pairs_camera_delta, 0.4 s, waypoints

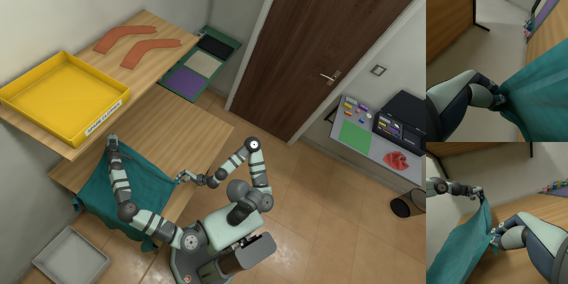R -198 208 1330, -89 45 3, -41 -84 37, 0, tips 12 33 105, 19 41 105, 4 41 105, -10 39 102. L -564 -9 1369, -50 2 87, -1 100 -3, 0, tips 12 -31 105, 18 -42 106, 3 -41 106, -11 -38 103. Base. Camera 1429, 20 -51 -83

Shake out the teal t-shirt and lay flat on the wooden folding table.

R: position x=+0 y=+12 z=+52 rotation rx=+1.6 ry=+3.7 rz=-1.9 thumb thumb_x=+6 thumb_y=+35 thumb_z=-21 index index_x=-4 index_y=-22 index_z=-12 middle middle_x=+0 middle_y=-11 middle_z=-7 ring ring_x=+0 ring_y=+0 ring_z=+0 | L: position x=-2 y=+11 z=+54 rotation rx=-6.0 ry=-3.1 rz=-0.8 thumb thumb_x=+6 thumb_y=-38 thumb_z=-21 index index_x=-3 index_y=+23 index_z=-13 middle middle_x=+2 middle_y=+12 middle_z=-7 ring ring_x=+0 ring_y=-1 ring_z=+0 | base forward=+0 left=+0 turn_left=+0.0
